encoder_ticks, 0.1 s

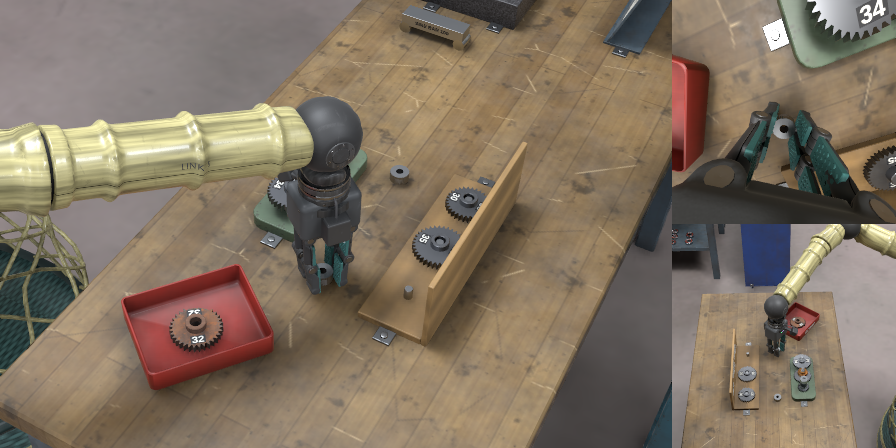R joints 111 21 66 83 -68 -77 -87, 835 -6 26, 0 0 -100, 60 80 0, 25. Torso joints 518. Base. Camera 1271 -795 1042, -33 61 -72, 87 49 2
3311,2286,2801,2994,1270,1168,1057,25,518,0,0,2048

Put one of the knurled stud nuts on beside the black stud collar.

3331,2287,2837,2984,1283,1118,928,0,517,0,0,2048
